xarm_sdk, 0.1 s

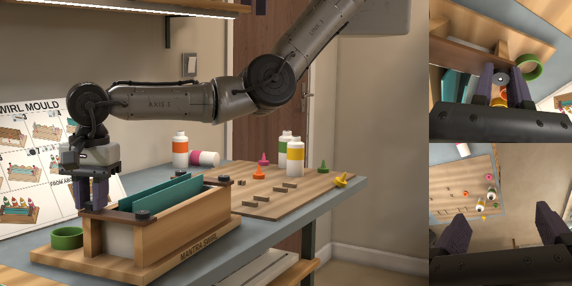R 250 -500 516, 0 0 -100, -49 -87 0, 94. L 562 514 123, 0 -1 -100, 97 -23 0, 23. Base. Camera 307 1485 388, 4 -99 -16, -100 -4 0
right.set_servo_cartesian([249.7, -500.1, 516.0, 179.9, 0.0, -29.3])
right.set_gripper_position(850)
left.set_servo_cartesian([561.7, 513.5, 122.8, 179.8, 0.8, 76.4])
left.set_gripper_position(207)
base.move(0.0, 0.0, 0.0)

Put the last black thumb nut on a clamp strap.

right.set_servo_cartesian([249.7, -500.2, 516.2, 179.9, 0.0, -29.3])
left.set_servo_cartesian([562.0, 513.6, 121.9, 179.8, 0.8, 50.3])
left.set_gripper_position(131)
base.move(-0.1, -0.1, 0.0)
